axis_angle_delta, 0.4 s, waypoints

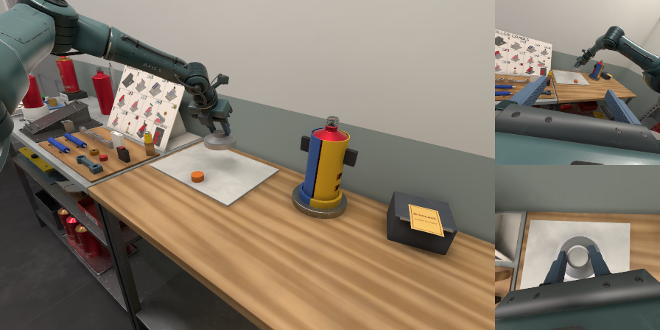R 514 -589 146, 41 -35 -84, -63 -77 1, 41. L 426 113 326, 18 -98 -7, -98 -18 9, 110. Base. Camera -275 -433 461, 84 -26 -48, -29 -96 2

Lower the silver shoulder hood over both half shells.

right position: -11.3 -6.2 8.0; rotation: 0.00 0.02 -1.00 14.9; gripper: 3.1
left position: 0.0 0.0 0.0
base: 0.0 0.0 0.0
